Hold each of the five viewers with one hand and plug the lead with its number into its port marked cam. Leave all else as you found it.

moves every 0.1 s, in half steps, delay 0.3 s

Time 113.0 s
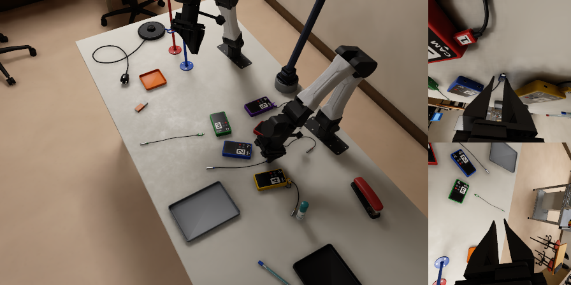C553 R480711506482582446456445430018 L548794451461591488537503407022

hold
hold
L499470496
L492440494499502499500
L477416499502512493500
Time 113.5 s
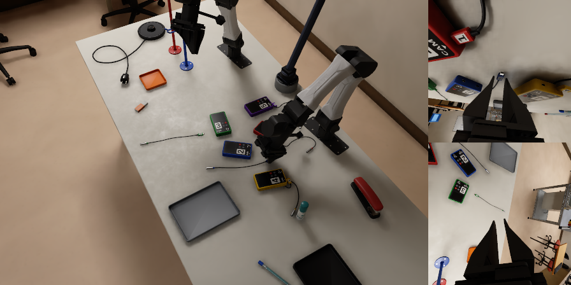C553 R480711506482582446456445430018 L547794451461591487537503407022

L464408508504524486500
L442422520504536480500
L425444527504546475540
L412470534506554473540
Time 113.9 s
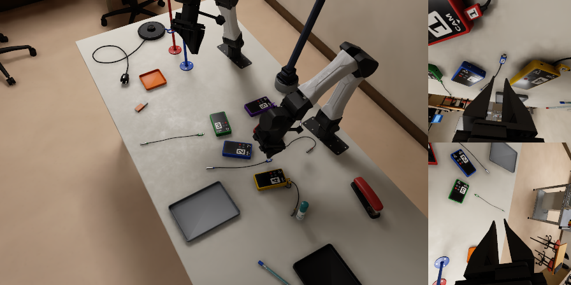C553 R480711506482582446456445430018 L543780451464593491530502405022

L410494538507556472540
L420518540505550476523
L436538536505540482500
L462550526502524490500
